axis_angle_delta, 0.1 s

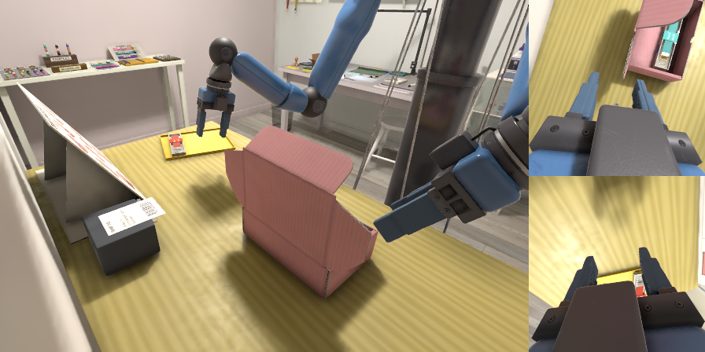R 510 -408 127, 22 -6 -97, 94 -26 22, 62. L 654 197 240, 17 -58 -79, -99 -9 -14, 50. Base. Camera 972 285 467, -60 -61 -51, -72 70 2

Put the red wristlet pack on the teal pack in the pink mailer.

right position: 0.1 -6.0 -0.5; rotation: 0.07 0.77 -0.64 4.7
left position: 0.0 0.0 0.0
base: 0.0 0.0 0.0
